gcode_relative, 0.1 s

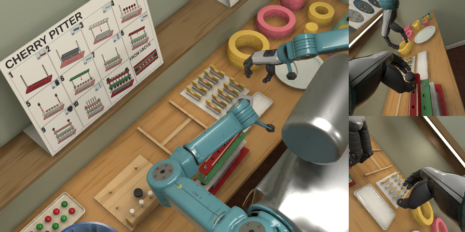R 397 -353 203, 7 1 -100, 97 23 7, 41, tips 15 19 125, 24 75 125, 7 75 126. L 335 -187 187, 4 -6 -100, -53 85 -8, 38, tips 15 -21 124, 23 -73 126, 6 -74 125. Base. Camera -44 588 1383, 38 -44 -82, -76 -65 0

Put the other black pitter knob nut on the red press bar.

T1 G91 G1 X0.0 Y0.0 Z0.0 A0.0 B0.0 C0.0 S41.9
T2 G91 G1 X0.7 Y0.8 Z8.6 A0.0 B0.0 C0.0 S38.0
